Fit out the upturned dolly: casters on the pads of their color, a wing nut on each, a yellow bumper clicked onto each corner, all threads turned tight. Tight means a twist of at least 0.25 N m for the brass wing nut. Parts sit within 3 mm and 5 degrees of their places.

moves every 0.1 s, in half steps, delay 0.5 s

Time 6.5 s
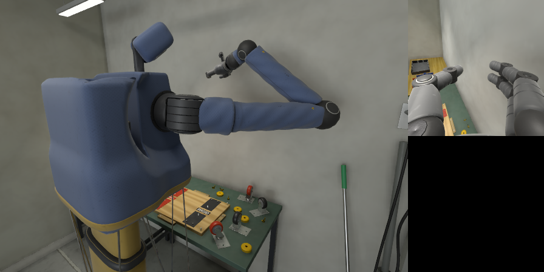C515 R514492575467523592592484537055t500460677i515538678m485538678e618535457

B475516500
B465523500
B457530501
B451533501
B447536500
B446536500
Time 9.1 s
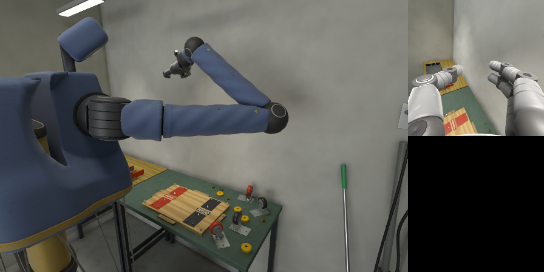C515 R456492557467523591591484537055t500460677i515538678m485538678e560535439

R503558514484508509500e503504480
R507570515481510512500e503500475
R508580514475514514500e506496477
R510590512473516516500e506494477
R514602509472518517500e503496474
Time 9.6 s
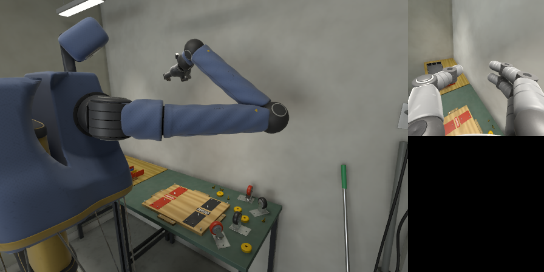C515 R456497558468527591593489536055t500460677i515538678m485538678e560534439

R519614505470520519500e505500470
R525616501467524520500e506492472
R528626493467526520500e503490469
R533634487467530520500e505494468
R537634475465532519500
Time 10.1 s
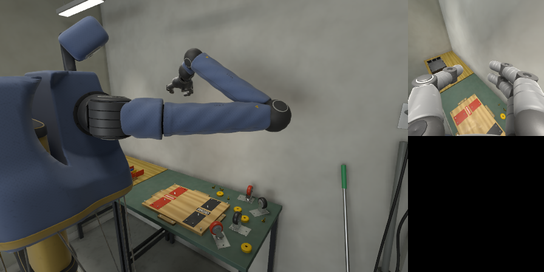C515 R460523562475543587597510523055t500460677i515538678m485538678e561532435

R540636468465534519500e505490470
R541636460466536517500
R545636448468538516500e504480459
R544638439468538516500e504480459
R548628433469540514500
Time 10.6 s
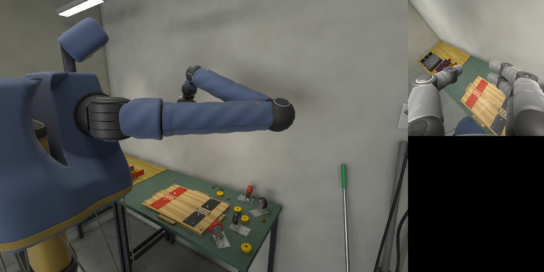C515 R469557560485563576595531493055t500460677i515538678m485538678e562531430

R544622427470540512500
R541616423472540513500e503486469
R542606422473538509500
R539594418476536508500e502474471
R532590418478534507500e502486473
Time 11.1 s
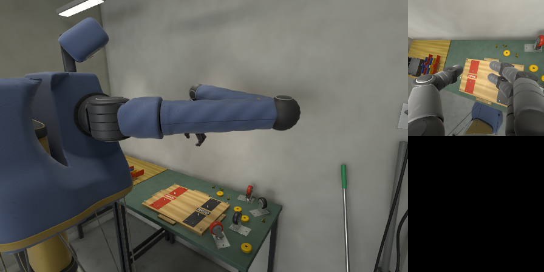C515 R481590548495579561582538457055t500460677i515538678m485538678e562527423

R532576420479534505500e500488472
R526568424482530504500e500496477
R524560430484528503500e500496477
R518546439487524501500e501498481
R514538445487520501500e500500483
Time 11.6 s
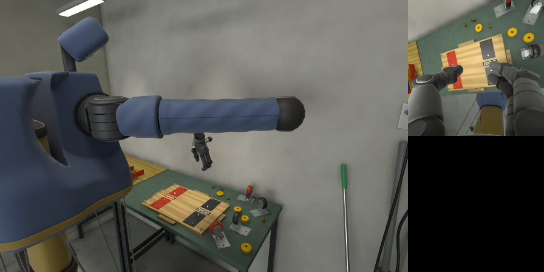C515 R494622525505592539555531422055t500460677i515538678m485538678e563525415

R510532455489516500500e500504483
R507522469494512500500e500502487
R503512480496508500500
R500504489
R497496497
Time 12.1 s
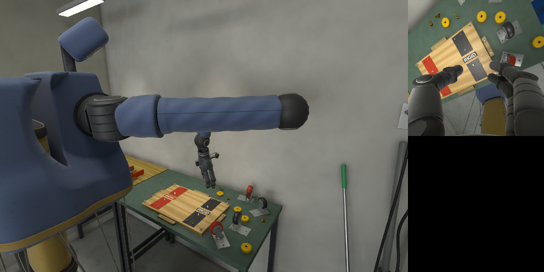C515 R501638507509596525533521408055t500460677i515538678m485538678e563525410

hold
hold
hold
R505480487501516503500
R514466473502534505500
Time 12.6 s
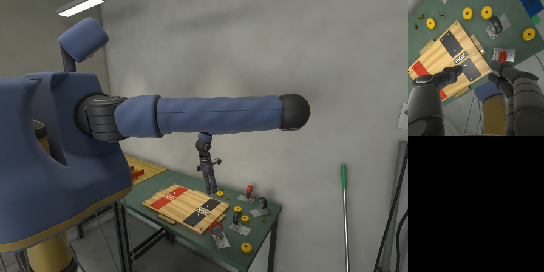C515 R502641502510597521527518405055t500460677i515538678m485538678e563525409

R518470468505550510500
R520484469505558510500e496496443
R519494471504562512500e495498449
R516496474504564512500e495504449
R518498475506564513500e494508447
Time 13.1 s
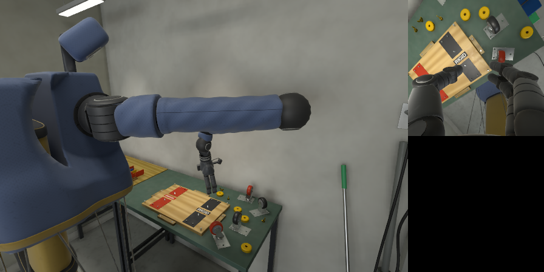C515 R504638499511597521516519403055t500460677i515538678m485538678e563523405

R514508473507564511500e494510453
R513512475507564511500
R510522478507564511500
R511524483507564511500
R507528486507564511500
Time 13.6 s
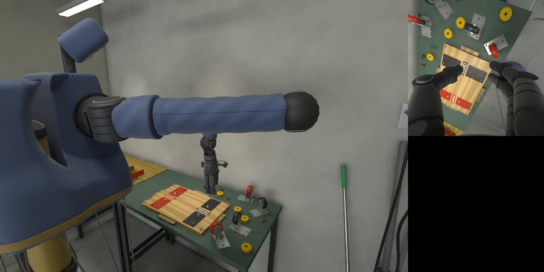C515 R510637491511598519460522411055t500460677i515538678m485538678e562523393

R505530491507564511500e498516482
R503530492507564511500e496514482
R501530492507562511500e497516484
R501534492508562512500e495518479
R500532494506564513500
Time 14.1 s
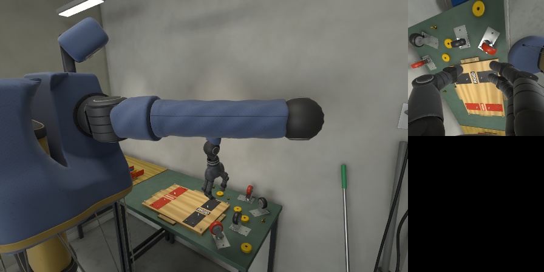C515 R514643486512598519416520450055t500460677i515538678m485538678e561527386

R502526494504564512500
R500530496501564513500
R499532497499564515500
R498530499497562514500
R498532499495562513500e503510520
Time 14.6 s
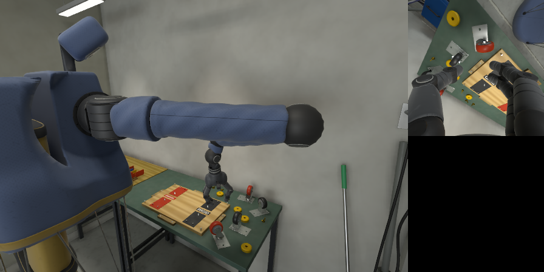C515 R515651484511598518401510505055t500460677i515538678m485538678e561531385

R501532498495564513500e502506518
R501532498494564511500e504510518
R498532499492562510500
R498534499492562510500
R498542499493554506500
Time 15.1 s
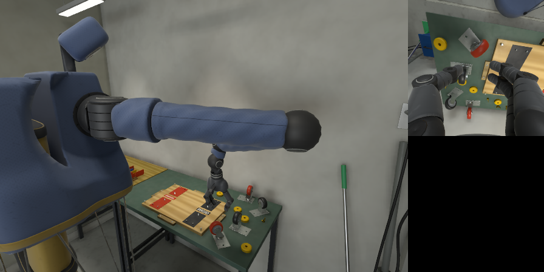C515 R515660484507599510419499559055t500460677i515538678m485538678e561535389

R498546499494542504500
R498530499497524501500
R498510499
hold
R496496500500500500500
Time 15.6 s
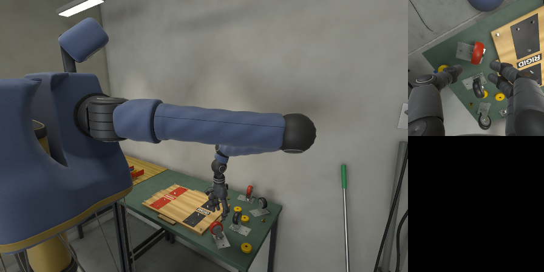C515 R516671483501600502463499593055t500460677i515538678m485538678e562540396

hold
hold
hold
hold
R496528499i500501500m500501500
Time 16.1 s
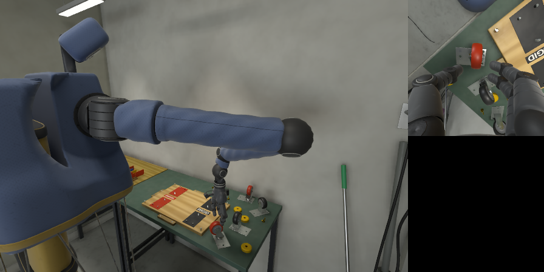C515 R516675483500600500474500596055t500460677i515538678m485538678e562542398

R493560495e497530509
R493576495e498534512
R496572499t500505500i500496500m500496500e497534509
R496564499i500495500m500495500e495536507
R496550499502500501500t500506500i500495500m500495500e495530502
R498534499t500503499e496520499
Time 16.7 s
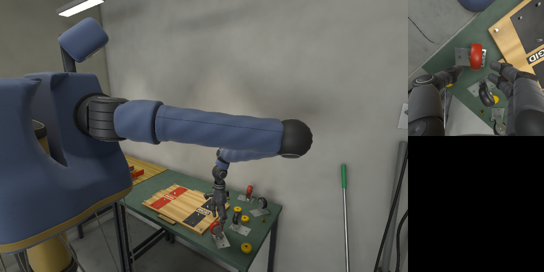C515 R516681483500600500474500596056t500460677i515538678m485538678e562545400

R496522499t500511497i500492498m500492498e497514497
R498510499t500504499i500497499m500497499e499506497
Rt500498501i500500501m500500501
Ri500502501m500502501
Rt500502501i500497501m500497501
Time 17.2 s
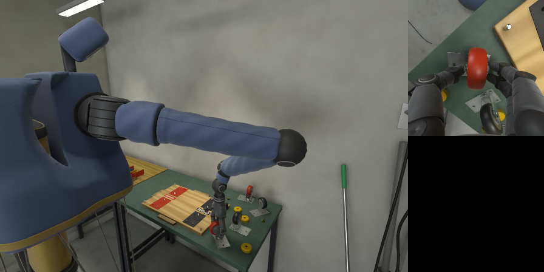C515 R515697483500600500474500596045t500466677i515534678m485534678e561553403

Ri500495500m500495500
Rt500505500i500495500m500495500
Rt500505500i500494500m500494500
Rt500506499i500496499m500496499
Rt500517494i500487496m500487496
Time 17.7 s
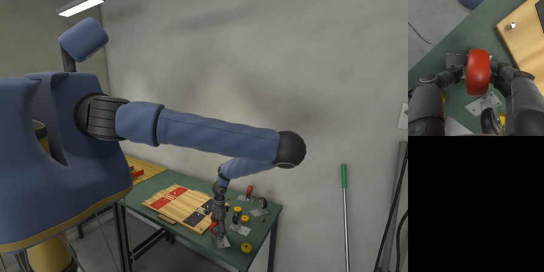C515 R515699483500600500474500596040t500468677i515531678m485531678e561553403

Rt500528488i500479492m500479492
Rt500530486i500477491m500477491
Rt500531486i500475491m500475491
hold
Rt500530487
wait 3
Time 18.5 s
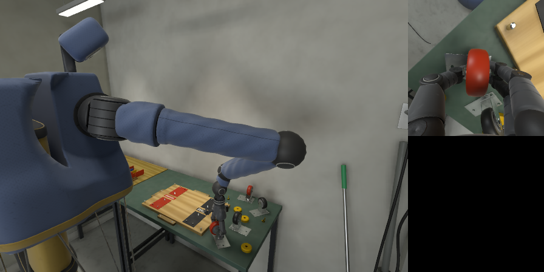C515 R516699483500600500474499596030t500474676i515526678m485526678e561554403

hold
R498494499
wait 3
R496476500
R492456504
R479438516503492499500
R458430527504480500500
R435434544507464498500e504480536
R418448555510448495500e503488556
R409468562513438494500e498502568
R408478564514436492500e498510570
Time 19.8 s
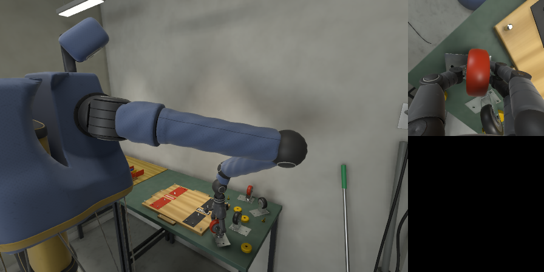C515 R515694483500600501473499596030t500474676i515526678m485526678e561551402

R409486562512436490500e494516579
R408490560512436490500e491516582
R407492562510434489500e482518596
R406494563507434488500e476516611
R405496565500434487500e468514627
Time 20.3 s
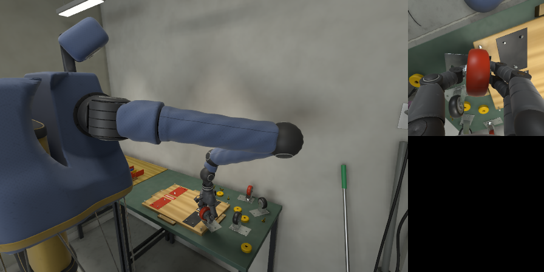C515 R496681496501599510436493577030t500474676i515526678m485526678e561549418

R405496565498434489500e458510632
R403496566496434488500e452504636
R405494565493436489500e440498638
R405494565491436490500e432492637
R408496564488436493500e428490627
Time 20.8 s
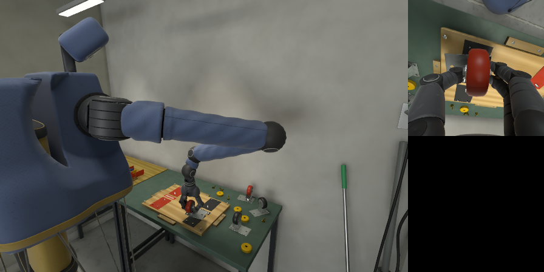C515 R473680513503598520404497527030t500474676i515526678m485526678e555553449

R408496564485434494500e423486621
R407496566484434496500
R404498569484436496500
R407506568485444499500
R414522560491458501500
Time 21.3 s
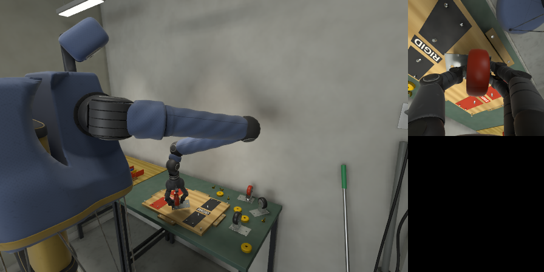C515 R448680530502599515406506468030t500474676i515526678m485526678e538553486

R431536547496474500500e430524557
R459526525
R484508509500498500500
hold
hold
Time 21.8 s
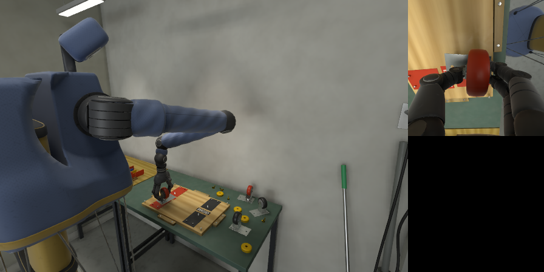C515 R425682547499600501437500422030t500474676i515526678m485526678e515553513

hold
hold
hold
R496498499
R498498499
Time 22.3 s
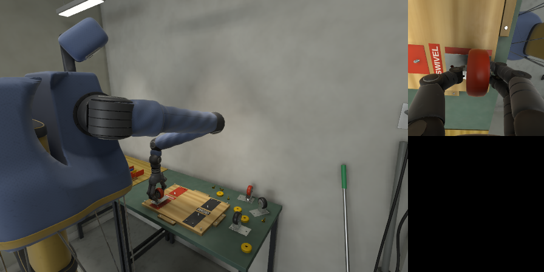C515 R418687552499600499444499417030t500474676i515526678m485526678e509555518

hold
hold
hold
R497504501
R497510501501498498500
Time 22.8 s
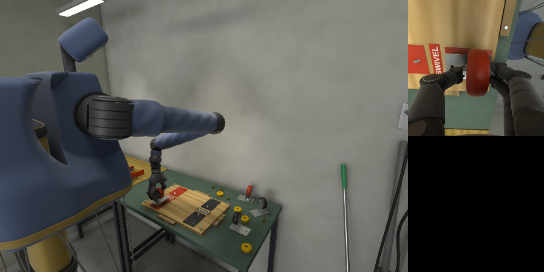C515 R417687552499600500444499417030t500474676i515526678m485526678e509555518

R498514499
R498514499
R500512500
R498510499
R498508499
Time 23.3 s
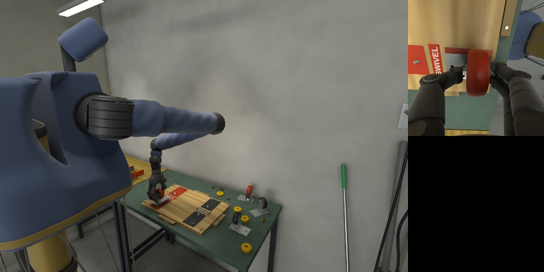C515 R418689552499600500444499417030t500474676i515526678m485526678e509556518

R496506499
hold
hold
R498498499
hold
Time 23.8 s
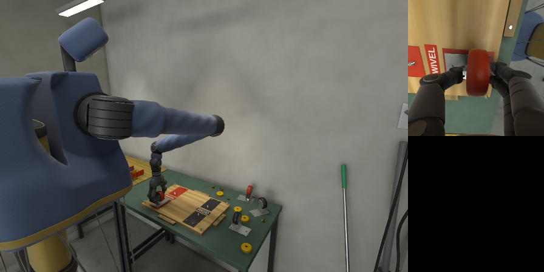C515 R418693552500600500444500417030t500474676i515526678m485526678e508559518

R498500499t500523491i500481494m500481494
R498498499t500508497i500493498m500493498
R498496499t500499500i500501500m500501500
Rt500498500i500502500m500502500
Rt500498500i500503500m500503500
R498496499t500497500i500504500m500504500
R496488499t500490500i500510500m500510500
R496452500i500508500m500508500
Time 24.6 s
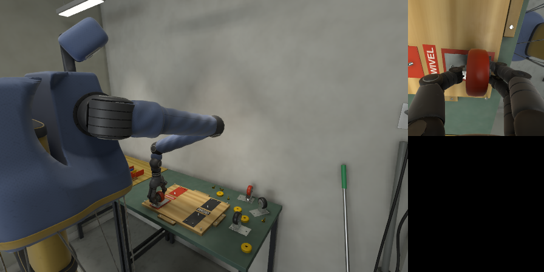C515 R418693552500600500444500417032t500472676i515527678m485527678e508559517

R498414499t500497500i500502500m500502500
R510388497502502501500t500497500i500503500m500503500e528420493
R526386486503506499500
R562414472511516498500
R595450456520526497500e594456413
R615478449529536498500e604466391
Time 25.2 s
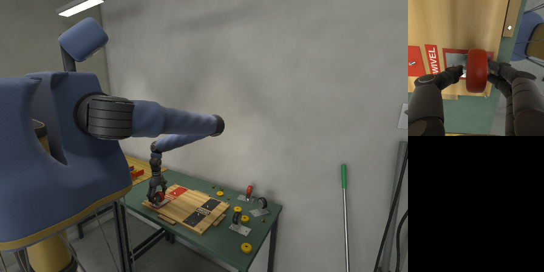C515 R418687552500600500444500417052t500462677i515537678m485537678e510554518

R618488447532542499500e606484375
R603496451533542502500e599512364
R591500457531538503500e590524361
R585498461528536504500e582526353
R584498463523532506500e573526342
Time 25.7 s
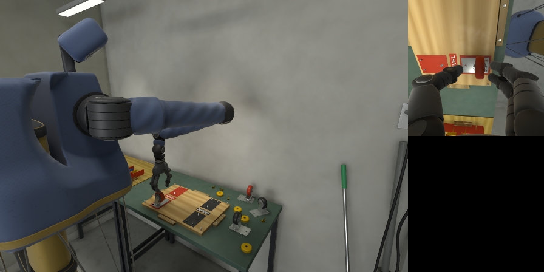C515 R433666546502599512433510426056t500460677i515539678m485539678e529537502

R584500463520532510500e565528330
R586500464517532513500e557520323
R591498461512534515500e546510323
R596496459507536515500
R604496455502540518500
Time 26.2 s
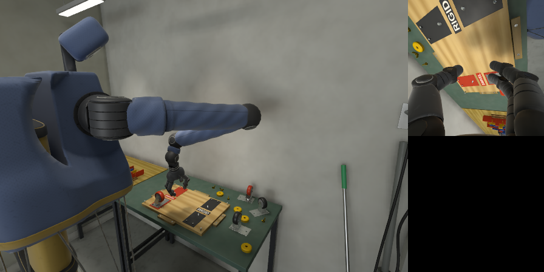C515 R460665535507593537412523459056t500460677i515539678m485539678e551542467

R615496455496544522500e513480356
R621496455485546524500e508466392
R621496455475546523500e505460434
R620496457469548521500e504456467
R620500457465548519500
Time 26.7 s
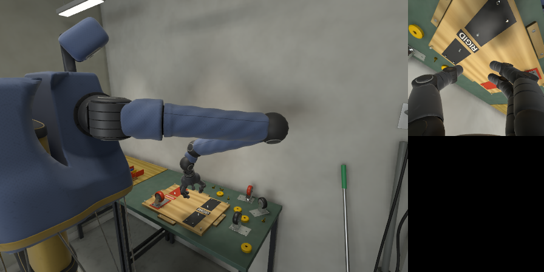C515 R485665525509590543401514491056t500460677i515539678m485539678e561543425

R620506457464546517500
R617516456466542511500e499492515
R597536461472530507500e501502522
R572554473482518502500e501514522
R538544484
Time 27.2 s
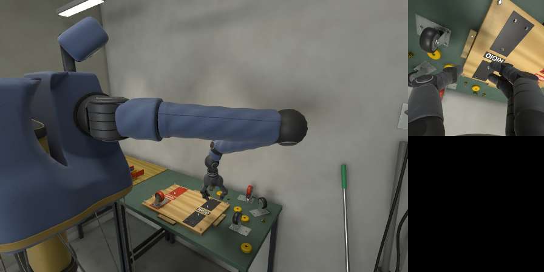C515 R517665513505597524405497532056t500460677i515539678m485539678e563534408

R513512494
R498498499499500497500
hold
R496500500
R496524500
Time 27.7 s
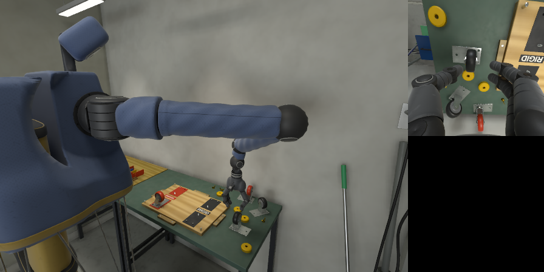C515 R541673504499600502418498557056t500460677i515539678m485539678e563534410

R494554498500502500500
R494572498
R496572499t500503500i500496500m500496500
R496562499t500505500i500495500m500495500e496532522
R496550499t500505500i500495500m500495500
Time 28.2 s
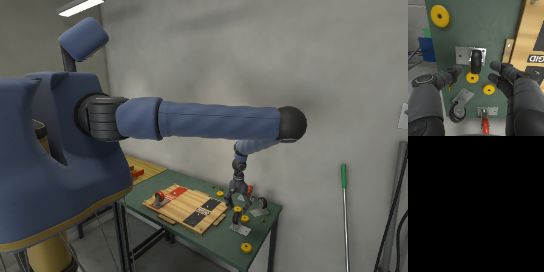C515 R543676503500600500418500557056t500460677i515539678m485539678e563536412

R497536501t500502500i500498500m500498500
R498524499t500510497i500492498m500492498
R496512499t500503499i500497499m500497499
Rt500510498i500492498m500492498
Rt500497502i500502501m500502501
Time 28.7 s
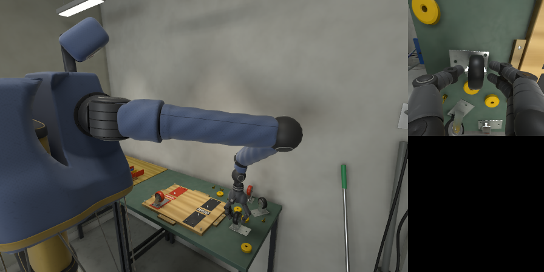C515 R543694503500600500419500558049t500463677i515535678m485535678e562545417

Ri500499501m500499501
R498496499t500506499i500495500m500495500
Rt500521493i500485496m500485496
Rt500531487i500477492m500477492
Rt500527488
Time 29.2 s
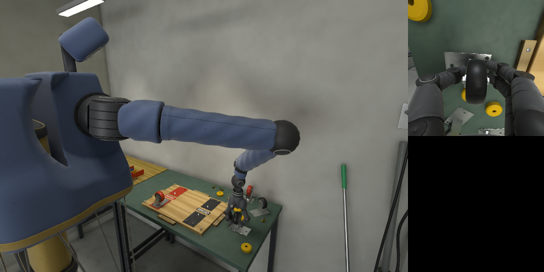C515 R543699503500600500419500558034t500472675i515528677m485529677e562547418

Rt500528488i500477492m500477492
Rt500527489
hold
hold
hold
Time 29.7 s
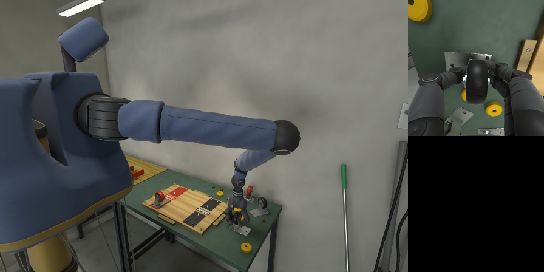C515 R543699503500600500419500558030t500474675i515527677m485527677e562547417

hold
R498494499
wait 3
R496476500
R493458502501498498500
R478438502508486495500
R459432502517470489500
R442438502521456482500e503476441
R428452503525446477500e499486446
R419470506525442473500e498502452
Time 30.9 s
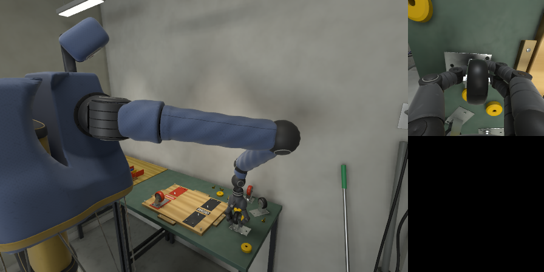C515 R543696503500600500419500558030t500474675i515526677m485527677e562545416

R414480509521442472500e497514469
R409486511512440474500e498514499
R404490511502438477500e499510532
R402496513491436479500
R403496515482438485500
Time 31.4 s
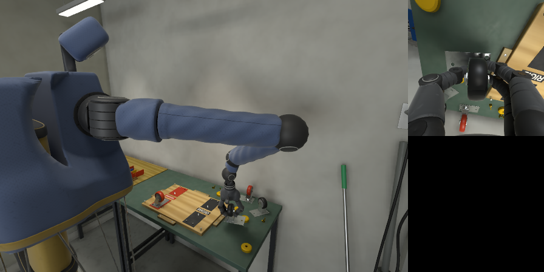C515 R530682504511597520404505527030t500474675i515526677m485526677e562541403

R408496517472440494500
R413498515466442500500e489478634
R418500514464444506500e478474639
R418506514463446508500
R423522512469454510500
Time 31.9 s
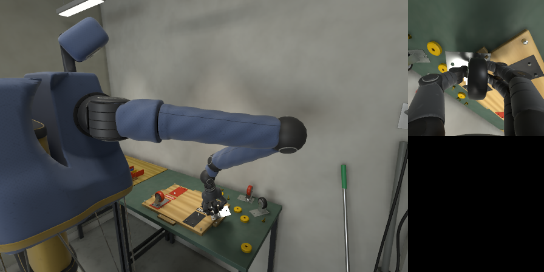C515 R507680507516594531407525473030t500474675i515526677m485526677e562543418

R432534511478466509500
R456528505487482506500
hold
hold
R498496499
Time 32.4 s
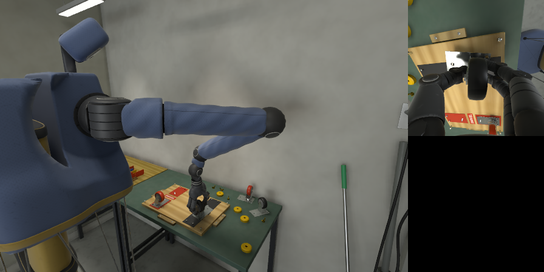C515 R485682510504600508434509425030t500474675i515526677m485526677e556540452

hold
hold
hold
R497498501
R497498501
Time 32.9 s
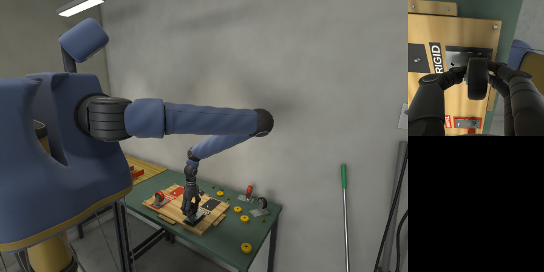C515 R477687511500600500443500418030t500474675i515526677m485526677e553543459

hold
hold
R497500497
R496506494498502499500
R496510494
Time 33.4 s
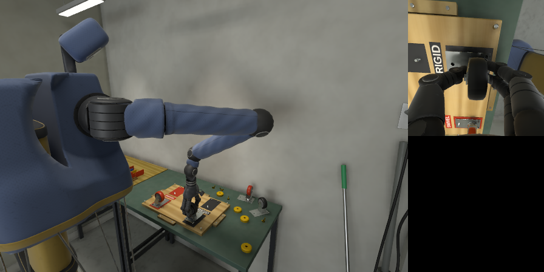C515 R477687511500600500443500418030t500474675i515526677m485526677e553543460

R496510499
R498510499
R496506499
R496502499
hold
hold
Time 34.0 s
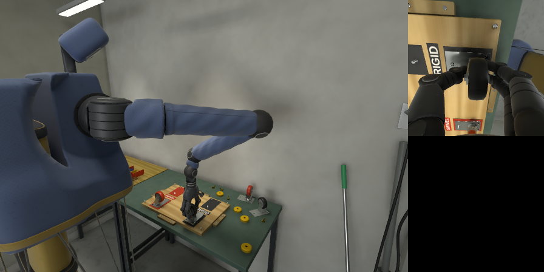C515 R477689510500600500442500418030t500474675i515526677m485526677e553545460

Rt500521492i500483494m500483494
R496494499t500507498i500494499m500494499
Rt500499500i500501500m500501500
Rt500498500i500502500m500502500
R497494501t500498500i500503500m500503500
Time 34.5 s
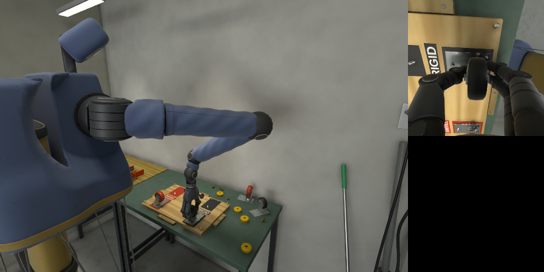C515 R477691510500600500442500418030t500474675i515526677m485526677e553546460

R497488501t500497500i500504500m500504500
R498454499t500491500i500509500m500509500e508466490
R500418500t500495500i500504500m500504500e512438485
R511394504503500499500t500493500i500507500m500507500e515424471
R527396508505502498500e519424456
R563422515516506491500e526444424
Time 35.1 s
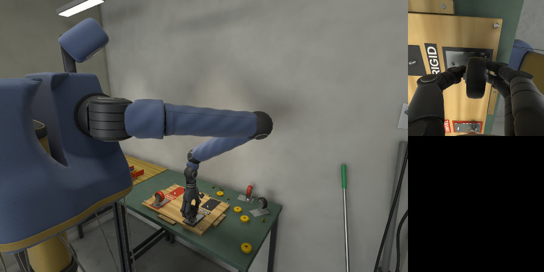C515 R477690511500600500442500418037t500469676i515529678m485530678e553545460

R598454523532512484500e533472388
R615484523544516480500
R617494524551518478500
R613498523551520478500e517546333
R605500522548518479500e507552338
